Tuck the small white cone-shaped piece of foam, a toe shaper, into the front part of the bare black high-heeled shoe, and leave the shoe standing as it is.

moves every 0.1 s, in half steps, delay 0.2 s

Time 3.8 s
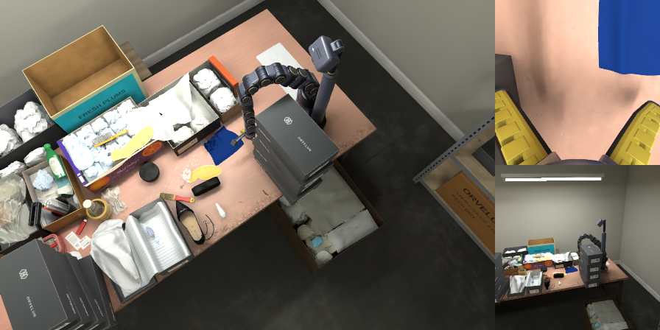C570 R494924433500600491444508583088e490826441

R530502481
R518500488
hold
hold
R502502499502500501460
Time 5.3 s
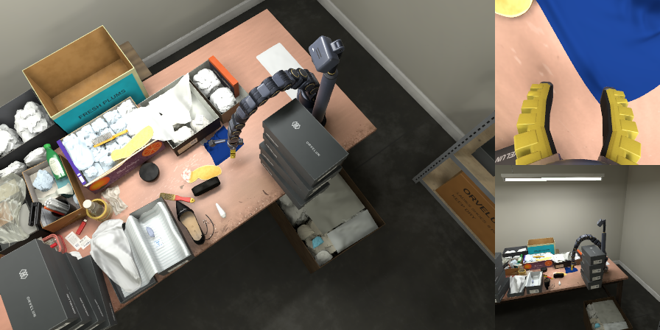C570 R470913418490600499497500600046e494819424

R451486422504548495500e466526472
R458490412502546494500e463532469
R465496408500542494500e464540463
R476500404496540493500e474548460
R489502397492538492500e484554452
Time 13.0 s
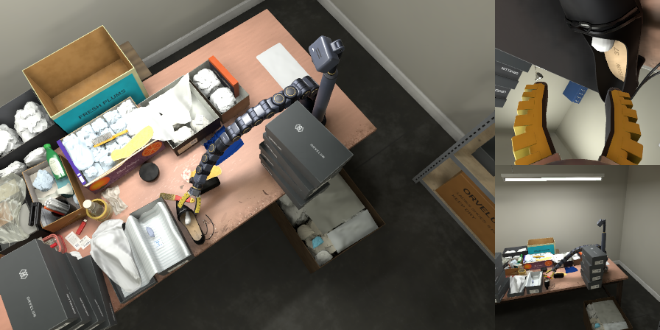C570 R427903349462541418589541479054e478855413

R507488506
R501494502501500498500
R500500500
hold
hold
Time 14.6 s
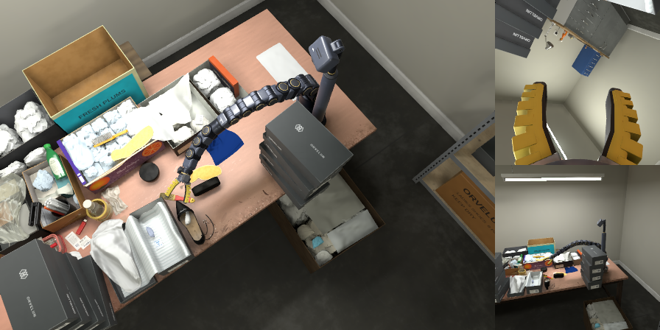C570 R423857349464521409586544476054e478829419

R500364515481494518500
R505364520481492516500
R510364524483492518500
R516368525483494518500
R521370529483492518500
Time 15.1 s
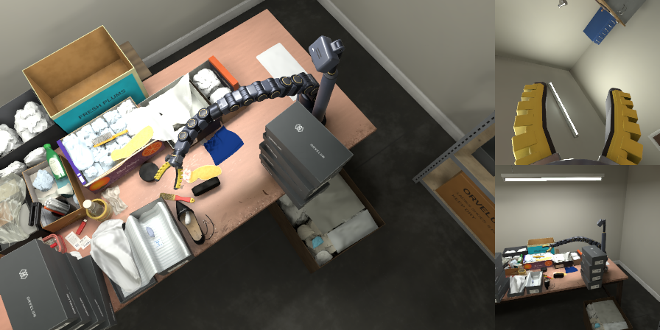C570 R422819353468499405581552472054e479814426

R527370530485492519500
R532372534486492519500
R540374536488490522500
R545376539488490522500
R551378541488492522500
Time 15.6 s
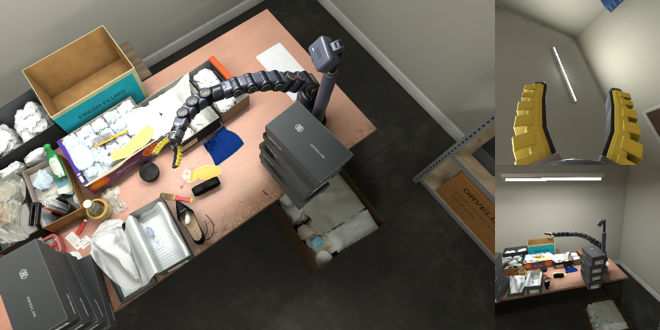C570 R430784362477480405572562470054e483800433

R559386541490490522500
R566388541493490525500
R571390542493490525500
R577396544495490526500
R583404545495492526500
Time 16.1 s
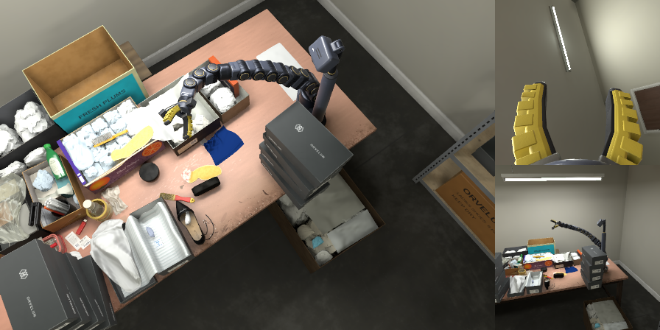C570 R446751374492468406560574469054e489786441

R589406545497492526500
R594412544499492527500
R598418543499492527500
R606420543501494527500
R607430542503496528500
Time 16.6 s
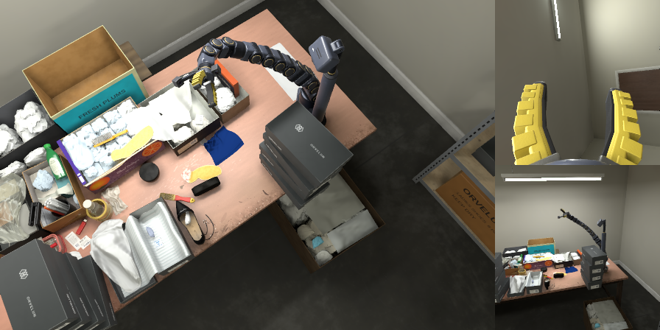C570 R468728385506465407544585471054e500774450

R615436542503496528500
R618442540503496528500
R619448536505498528500
R623452534505500526500
R628460531505502526500
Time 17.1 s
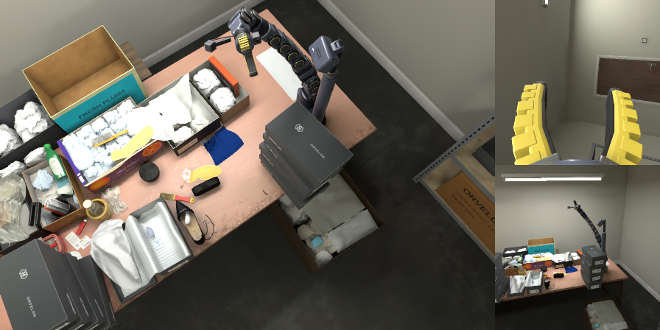C570 R502707398520471406519595474054e515762458

R629468527505502526500
R631474521506504524500
R634480518506504524500
R634490510508506523500
R636500504508506523500
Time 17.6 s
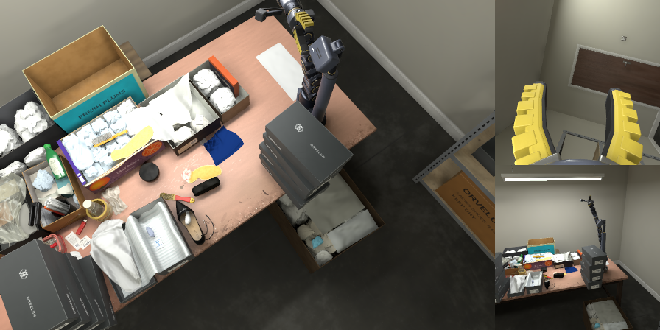C570 R538698406523481405494598479054e537753465

R634510495509506521500
R636518487511506522500
R632528478511508522500
R624538470511508520500
R618550455516508519500e587512476
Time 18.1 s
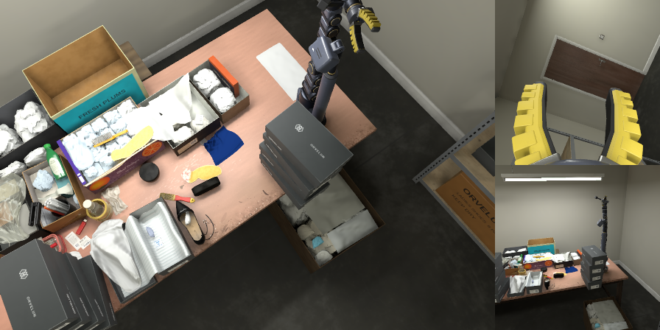C570 R575700406520494402472595488054e563750467

R606558446516508517500
R596570437519508515500
R587578432521508514500e576524456
R575586429522510512500e583532452
R568592425520512510500e581538447
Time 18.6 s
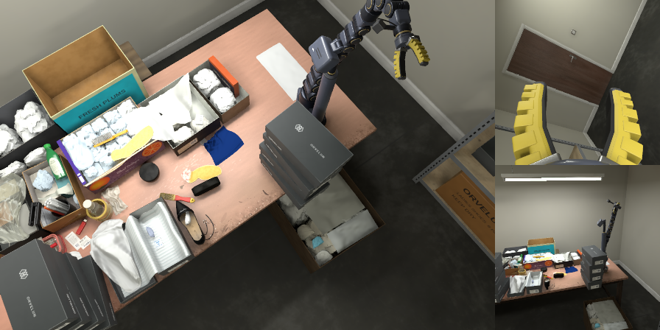C570 R606717392511512401456590505054e587753461

R563596428520510510500e574542448
R555602428522510510500e562542446
R550608431522510510500
R541610434522510510500
R534614437523510508500
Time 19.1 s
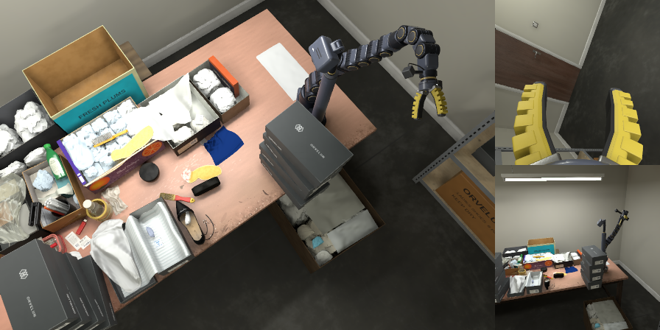C570 R623744372499532405449581528054e608764447

R523616438521510506500
R517612445521510506500
R509600453519510505500e513536460
R503574468514508504500e506526471
R505544483508504502500
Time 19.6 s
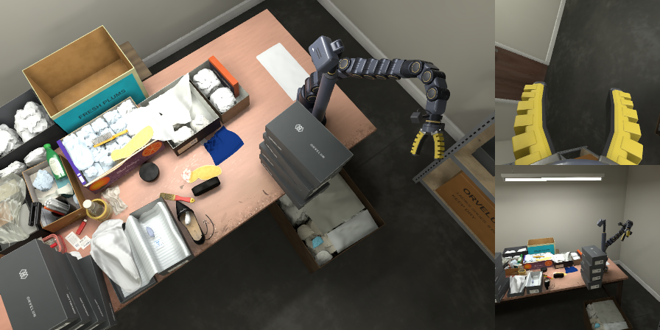C570 R630775355486550415447569549054e619777434

R503520490
hold
R498500499
hold
hold
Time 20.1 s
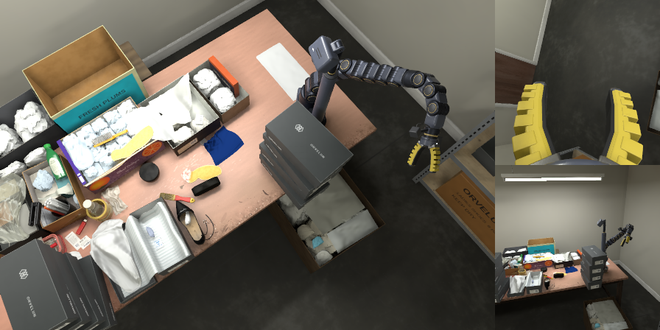C570 R631784351483554418448566554054e620781429

R501512496502502501500
R499532489506504502460
R495562480512506503460
R493590471516508502460
R490610468518510503460
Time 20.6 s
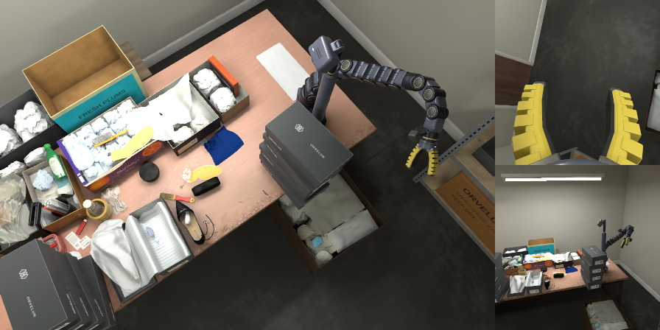C570 R631789349481556420448564557050e621783428

R488622470520512503500
R484626475522514504500
R478626482522514504500
R476628487522514504500
R475628493520514501500
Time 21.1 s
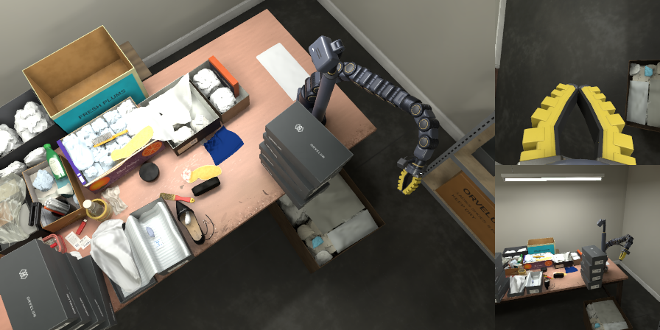C570 R627821342471569434454550573000e623797418

R469626498521514499500e480540468
R467622506521514499500e470526465
R466624511521514499500e466524464
R460622516518516501500e469530462
R454618523518518501500e469534462
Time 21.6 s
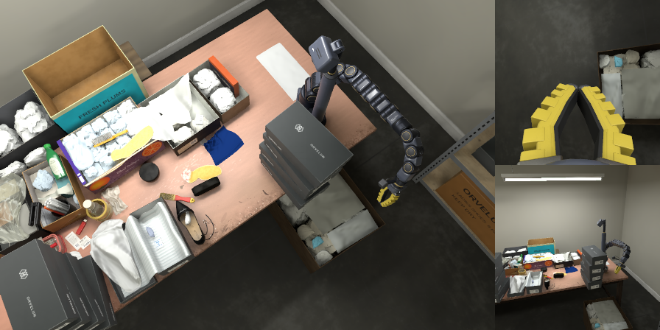C570 R620852341462579452463535586000e620809409

R449616528521520499500e467534462
R444608532520522501500e468538464
R438602539518524503500e468540466
R433592540516526502500e466540472
R431580539516526502500e467542476
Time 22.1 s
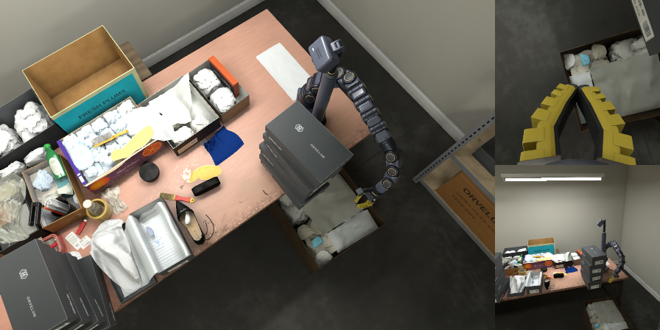C570 R605888348453585477481516597000e612819399

R434570538514524504500e465536476
R439560535512522503500e466532478
R453542527508518502500
R471526517506512502500
R485512508
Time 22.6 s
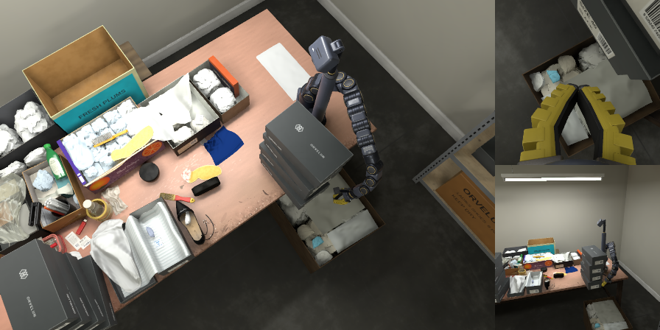C570 R587907358448585499504503600000e603830392

hold
hold
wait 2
R498500506501502502500
R494502513505502505500
R490504522509504506500
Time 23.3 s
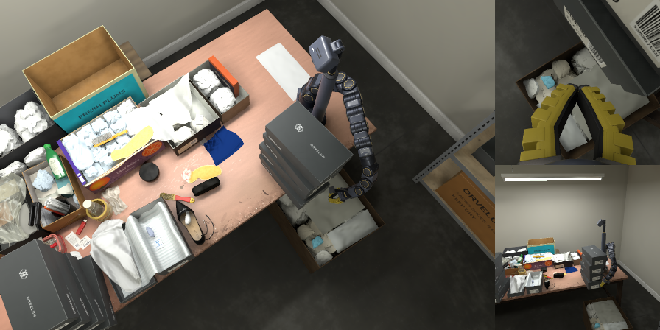C570 R584910360447585503508501600000e601832391

R484504529511506507500
R474502528511508507500
R467502528511508507500e478500490
R461504529513508506500e471500486
R455504529515508506500e466500487
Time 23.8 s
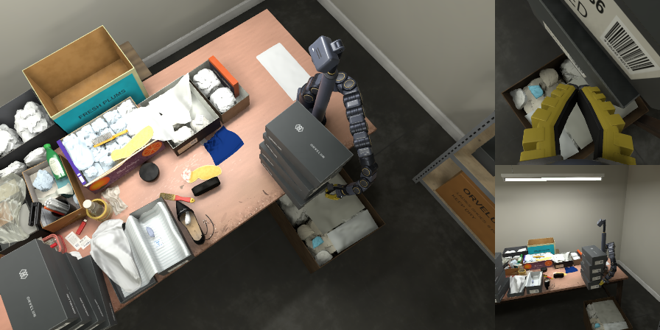C570 R580910366443581511512495599000e600834392

R453502527513508506500
R455502529513510506500
R457502530515510506500
R454502531516508509500
R455502529514508508500
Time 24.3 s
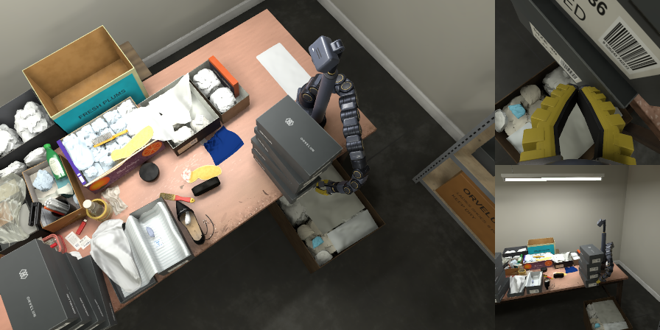C570 R571911372440577523519486597000e593834389

R459502528512508508500
R465500524511506505500
R472500517509504505500
R485500510
hold
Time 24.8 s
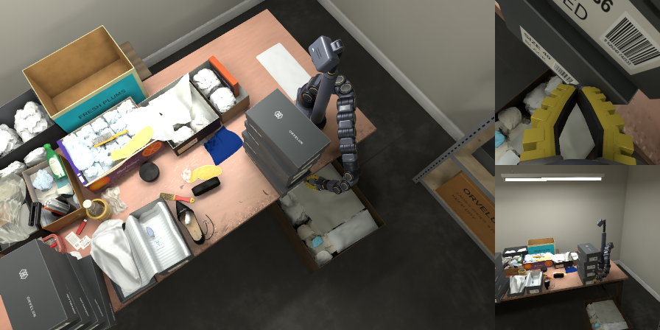C570 R560912380438569538528475593000e587837388

hold
R505498495498498499500
R518496486495496496540
R541494472489494493540
R559490460486490492540
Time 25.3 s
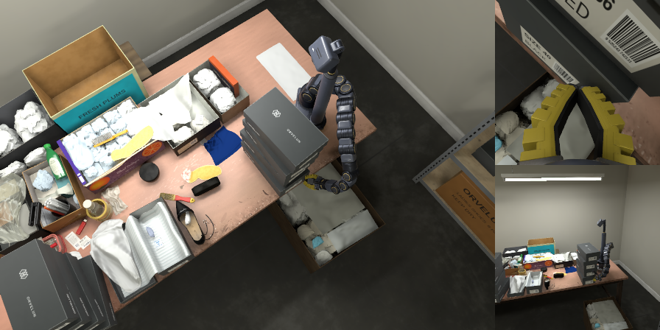C570 R559912380438568538528475593000e587837388

R569480452481488493540e543474503
R571474451479488492540
R569470452480488490530
R566470456482488491500
R548478468485490494500e533490517
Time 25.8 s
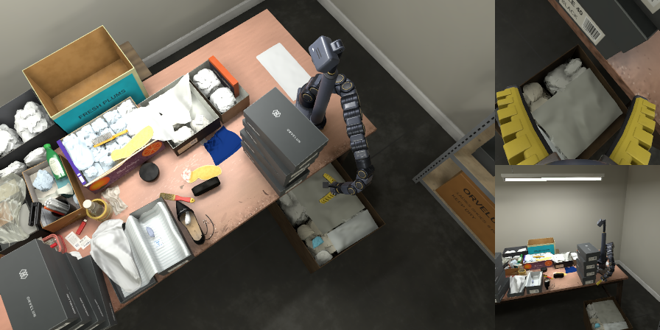C570 R576907369440577520517488598086e597832389

R528488481490494497500
R513494491496498499500
hold
hold
hold
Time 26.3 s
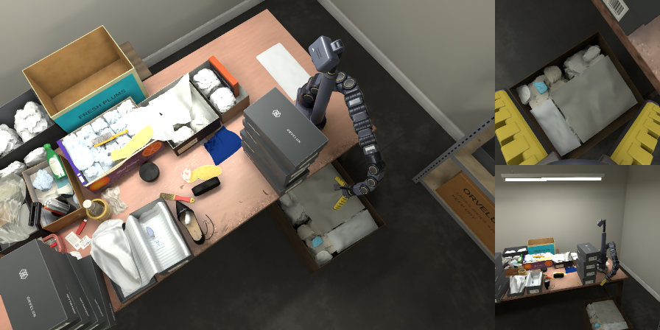C570 R586902362443581509511496599088e604829392

hold
hold
hold
hold
hold
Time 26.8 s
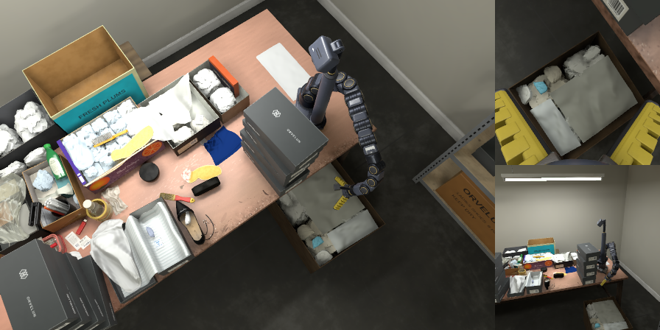C570 R586902362443581509511496599088e604829392

hold
hold
hold
hold
hold
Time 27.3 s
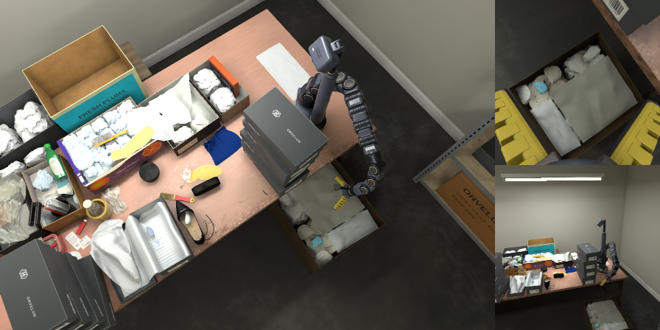C570 R586902362443581509511496599088e604829392

done
